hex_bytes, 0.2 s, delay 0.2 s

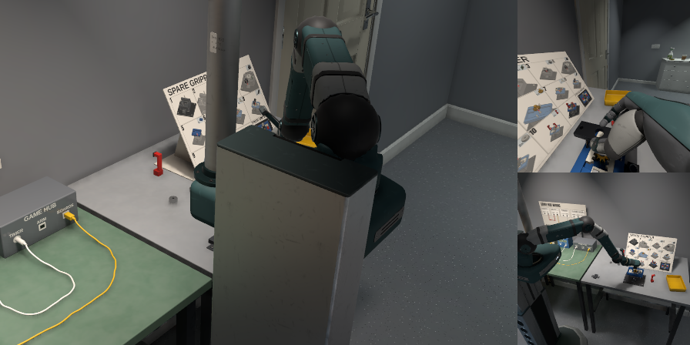R 83 869 1740, -52 75 41, 59 -3 81, 13, tips 15 28 124, 15 67 125, 6 45 63. Base. Camera 1017, 3 49 87, 100 -6 0

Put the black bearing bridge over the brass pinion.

8017FF7FB7FD7F380AFFF800800800800800800800800800800800800
